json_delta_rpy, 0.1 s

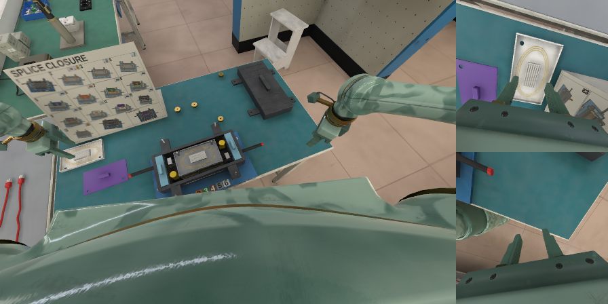R 332 -334 143, 1 1 -100, 77 -64 0, 42. L 424 596 61, 1 -1 -100, 96 27 0, 54. Base. Camera 104 -6 614, 40 -4 -92, -10 -99 0

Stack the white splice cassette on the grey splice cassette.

{"left": {"position": {"x": -0.8, "y": 0.2, "z": -6.5}}}
